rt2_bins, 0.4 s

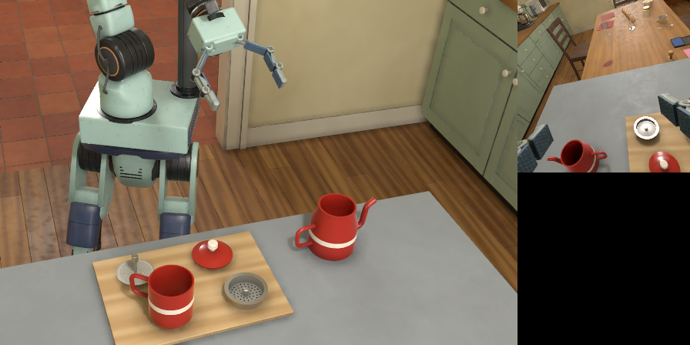R 345 325 390, 66 54 -52, 59 -80 -9, 138. Camera 1542 387 1094, -80 -2 -59, -8 99 7

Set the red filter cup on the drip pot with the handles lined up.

0 168 122 94 85 127 116 0
